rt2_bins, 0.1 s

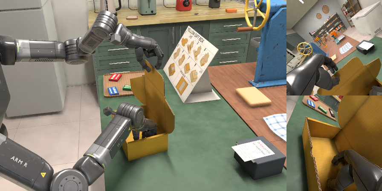R 516 2 17, 0 1 -100, 65 76 1, 49, tips 14 13 124, 24 76 125, 6 78 125, -10 40 64, -21 39 57. L 577 54 301, 27 -2 -96, -96 8 -28, 17, tips 15 -31 124, 24 -64 125, 7 -62 125, -10 -40 66, -21 -39 59. Base. Camera 331 -808 688, 20 85 -49, 97 -25 -3

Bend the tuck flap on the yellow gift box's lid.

0 128 128 128 128 128 128 164 128 129 128 128 128 128 128 128 128 128 128 127 128 128 128 128 127 127 128 128 128 228 128 127 128 128 128 128 128 129 128 128 128 128 128 128 128 128 128 128
